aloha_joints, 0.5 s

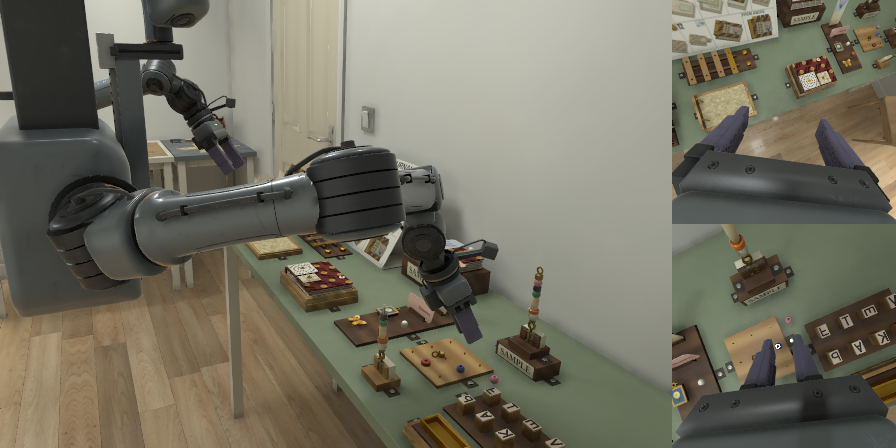R joints 113 43 -118 98 -65 -11 -23, 612 -289 101, 45 -11 -89, -24 -97 0, 27. L joints 58 110 -28 132 -66 29 -75, 369 386 279, 48 -33 -81, -50 -86 5, 94. Torso joints 378. Base. Camera 35 -955 572, 40 86 -31, 91 -42 2
[1.012, 1.919, -0.482, 2.311, -1.158, 0.506, -1.305, 1.00, 1.966, 0.748, -2.065, 1.719, -1.131, -0.198, -0.395, 0.29, 0.378, 0.000, 0.000, 0.000]

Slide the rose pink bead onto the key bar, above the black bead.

[1.015, 1.921, -0.491, 2.313, -1.152, 0.504, -1.305, 1.00, 1.843, 0.650, -2.096, 1.467, -1.045, -0.213, -0.391, 0.29, 0.380, 0.000, 0.000, 0.000]
